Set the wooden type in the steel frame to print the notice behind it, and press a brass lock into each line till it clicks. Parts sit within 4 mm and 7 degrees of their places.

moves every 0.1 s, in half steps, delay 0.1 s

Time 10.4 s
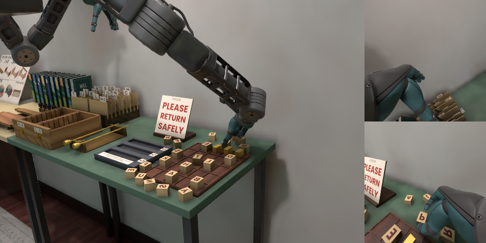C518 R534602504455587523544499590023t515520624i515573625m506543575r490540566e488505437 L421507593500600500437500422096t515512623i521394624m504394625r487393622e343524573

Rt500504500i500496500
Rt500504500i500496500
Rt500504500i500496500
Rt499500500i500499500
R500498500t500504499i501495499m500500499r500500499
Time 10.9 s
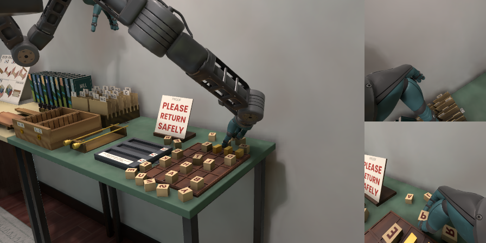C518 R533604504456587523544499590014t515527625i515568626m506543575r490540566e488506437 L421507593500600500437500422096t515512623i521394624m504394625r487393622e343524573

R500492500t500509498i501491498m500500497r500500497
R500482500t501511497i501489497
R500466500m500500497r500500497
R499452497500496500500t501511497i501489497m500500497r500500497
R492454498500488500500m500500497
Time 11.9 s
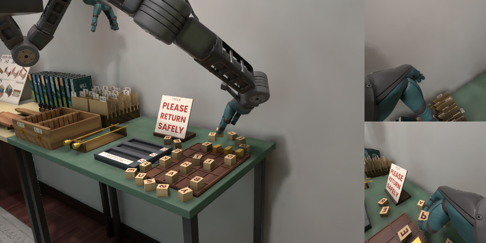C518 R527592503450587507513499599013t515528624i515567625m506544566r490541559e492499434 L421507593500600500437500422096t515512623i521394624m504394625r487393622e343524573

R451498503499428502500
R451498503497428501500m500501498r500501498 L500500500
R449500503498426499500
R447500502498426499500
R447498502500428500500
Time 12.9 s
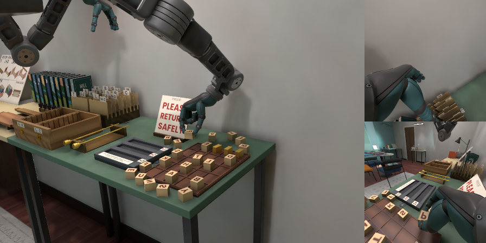C518 R500592502482587454407499536013t515528624i515567625m506545563r490542556e494501459 L421507593500600500437500422096t515512623i521394624m504394625r487393622e343524573

R446500500500428500500
R444500497500428500500
R446500498498428499500
R447500496498428499500
R445500495498430499500
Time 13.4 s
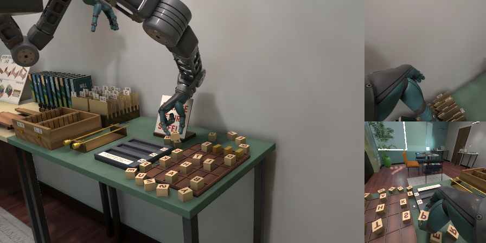C518 R488592501512587452403500476013t515528624i515567625m506545563r490542556e492503463 L421507593500600500437500422096t515512623i521394624m504394625r487393622e343524573

R447500496500432500500
R455500496500442500500
R466502495500452500500
R476506497498468499500
R484508497498480499500
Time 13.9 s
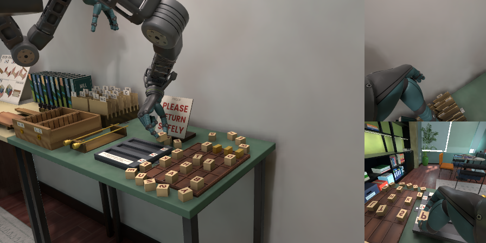C518 R476592500537587467434500425013t515528624i515567625m506545563r490542556e491504466 L421507593500600500437500422096t515512623i521394624m504394625r487393622e343524573

R494506500
hold
hold
hold
R494500498499500504500
R492504498496500505500
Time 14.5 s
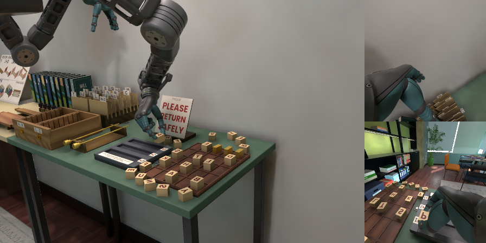C518 R475593500539587469438500421013t515528624i515567625m506545563r490542556e490505467 L421507593500600500437500422096t515512623i521394624m504394625r487393622e343524573

R494514498496500505500
R496522499
R501524498
R503522497
R503518499
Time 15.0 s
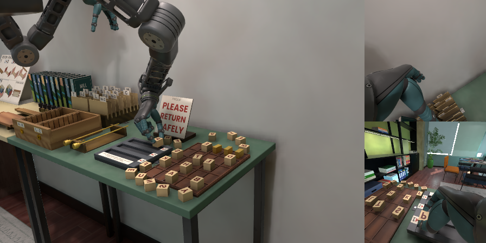C518 R473597500536587467438496422013t515528624i515567625m506545563r490542556e488507469 L421507593500600500437500422096t515512623i521394624m504394625r487393622e343524573

R502514501t501508498i501492498r500501500
R502510501t500503500i500497500r500501500
R502508501t500499500i500501500r500499500
R500504500t500497500i500503500r500499500
Rt500497500i500503500
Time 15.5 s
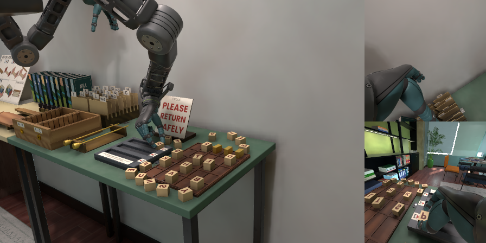C518 R474601499536587467438496422015t515527624i515568625m506545563r490543556e487508470 L421507593500600500437500422096t515512623i521394624m504394625r487393622e343524573

Ri500502500
Rt500498500m500499504r500499503
R500498500t500498500i500501500m500499507r500499505
R500490500m500499507r500499508
R501482498t500497500i500503500m500500503
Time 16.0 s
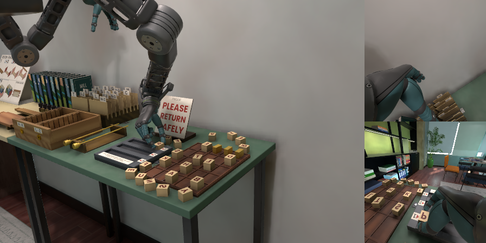C518 R474601499536587467438496421019t515523624i515571625m506543569r490541560e487508470 L421507593500600500437500422096t515512623i521394624m504394625r487393622e343524573

R506474494502498501500m500500502r500499504
R514470488503498503500m500500502r500500502
R529478474506498508500
R544490459508496513500m500500502r500500501
R563498440514496517500m500500502
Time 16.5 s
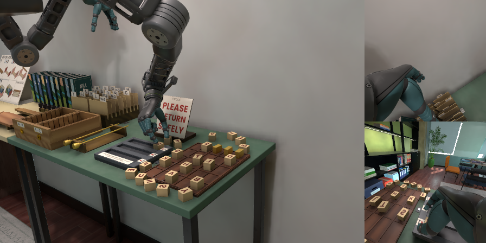C518 R478595496533590471440497420023t515520624i515574625m506543572r490541565e491504464 L421507593500600500437500422096t515512623i521394624m504394625r487393622e343524573

R577500430518494522500
R585498422519492525500
R588498421519492525500
R586500420517494524500
R583500421517494524500
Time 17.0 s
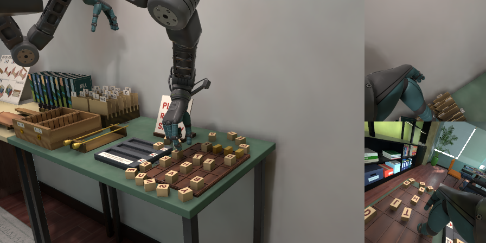C518 R498595477515598488445498417023t515520624i515574625m506543574r490540566e499492443 L421507593500600500437500422096t515512623i521394624m504394625r487393622e343524573

R574500433516494522500
R559502447513494519500
R540506466508496513500
R524508478504498508500
R510506488501498503500
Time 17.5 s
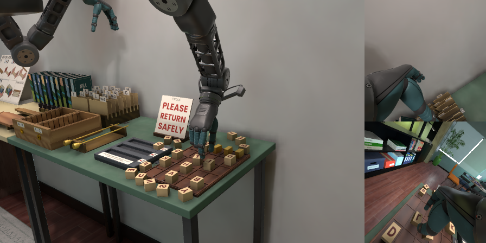C518 R513595464500600499448499414023t515520624i515574625m506543574r490540566e499484432 L421507593500600500437500422096t515512623i521394624m504394625r487393622e343524573

hold
R500500500
hold
R499502502
R499510502
R499518504501500498500
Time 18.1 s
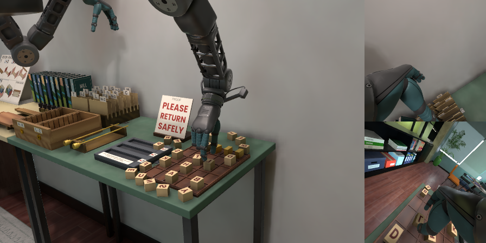C518 R515596463499600500449499414023t515520624i515574625m506543574r490540566e499484432 L421507593500600500437500422096t515512623i521394624m504394625r487393622e343524573

R499522502
R500522500t500505500i500495500
R500516500
R499510502i500495500
Rt500504500i500495500
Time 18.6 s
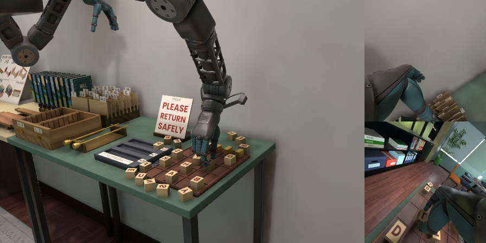C518 R514601463500600500449500414017t515524624i515570625m506543574r490540566e499488434 L421507593500600500437500422096t515512623i521394624m504394625r487393622e343524573

R500502500i500495500
Rt500504500i500495500
Rt501502499i501496499
R500498500t501507498i502493498m500501498r500500498
R500492500t501511497i502489497m500500497r500500497
R500482500m500500497
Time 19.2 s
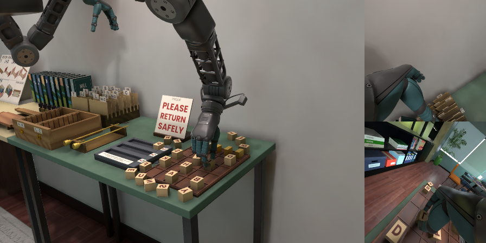C518 R514602463500600500449500414014t515526624i515566625m506543573r490540565e499488434 L421507593500600500437500422096t515512623i521394624m504394625r487393622e343524573

R499466502i501489497m500500497r500500497
R496456505t501511498m500500497r500500497
R485464514m500500497
R469478526499502502500m500500497r500501497
R451490543499504502500
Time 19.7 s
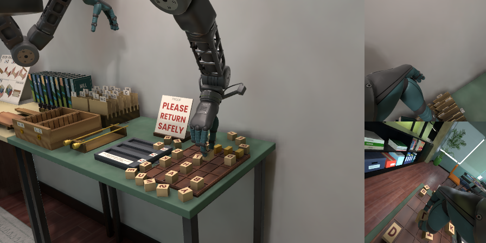C518 R513593465500600500449500414013t515527624i515566625m507543568r490540561e500483431 L421507593500600500437500422096t515512623i521394624m504394625r487393622e343524573

R438496558500506500500m500500497r500501497
R426500569500506500500
R418500573500508500500
R416500574500508500500m500501498r500501499
R416500574500508500500
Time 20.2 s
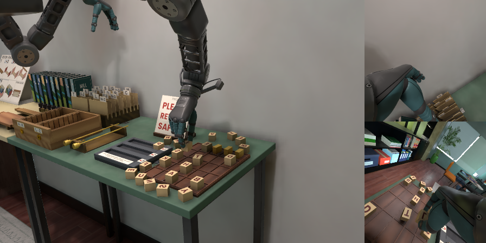C518 R496592480500600500445500417013t515527624i515566625m507544565r490542557e499488436 L421507593500600500437500422096t515512623i521394624m504394625r487393622e343524573

R418502573499506502500e495528549
R423502570501506503500
R435500561502506501500
R445502548500506500500
R463506532
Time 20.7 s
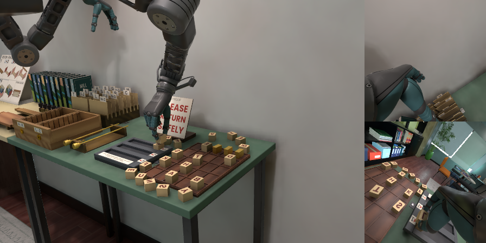C518 R477592497499600500440499420014t515527624i515566625m507545563r490542556e497495448 L421507593500600500437500422096t515512623i521394624m504394625r487393622e343524573

R479506519
R491504508
hold
hold
hold
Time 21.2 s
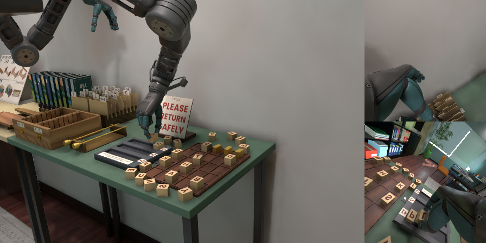C518 R470593503499600500438499421014t515527624i515566625m507545563r490542556e496498452 L421507593500600500437500422096t515512623i521394624m504394625r487393622e343524573

R498500499501502498500
R496504501501504496500
R496512501
R497522501
R503524499
